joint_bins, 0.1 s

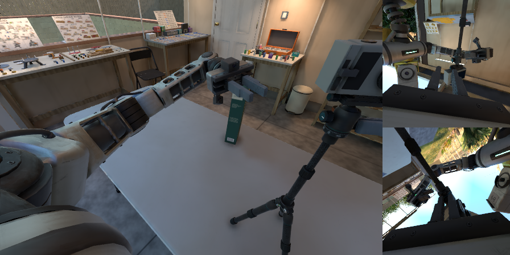R joints 102 31 -117 72 18 83 93, 444 -29 462, -49 87 0, -83 -46 33, 10. L joints 63 36 -42 65 150 -103 -83, 452 150 462, -48 -88 0, 86 -47 17, 26. Torso joints 476. Base. Camera 108 54 622, 62 49 -61, 62 -79 0

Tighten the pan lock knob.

132 126 119 128 135 130 155 20 128 128 128 128 128 128 128 60 128 128 128 128
